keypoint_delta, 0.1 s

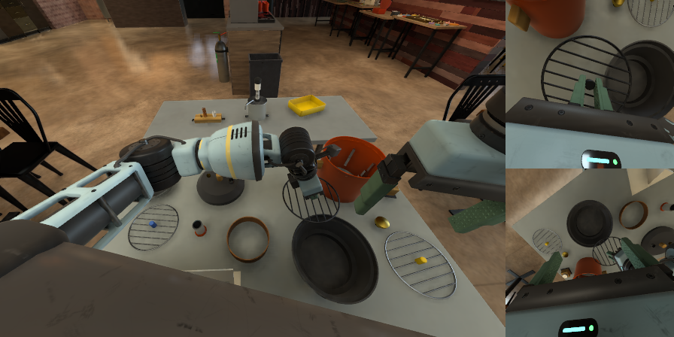R 209 206 102, 0 100 0, -98 0 21, 110. L 182 436 282, 42 90 5, 11 0 -99, 17. Base. Head 12 49. Camera 627, 0 75 66, 100 0 0

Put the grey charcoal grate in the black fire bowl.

R500500500 L507500483495500498505500465 B500500500
